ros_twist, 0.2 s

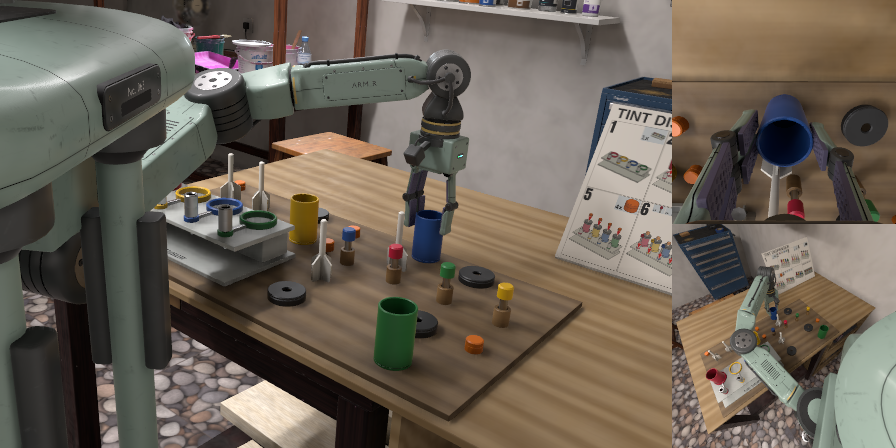R 593 -475 82, 0 0 -100, -57 -82 0, 48. Base. Camera -534 -393 498, 93 6 -36, 9 -99 6

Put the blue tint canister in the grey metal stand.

twist: {linear: {x: 0.001, y: 0.000, z: 0.084}, angular: {x: 0.00, y: 0.00, z: 0.00}}
gripper: {position: 0.039}
cmd_vel: {linear: {x: 0.000, y: 0.000}, angular: {z: 0.00}}
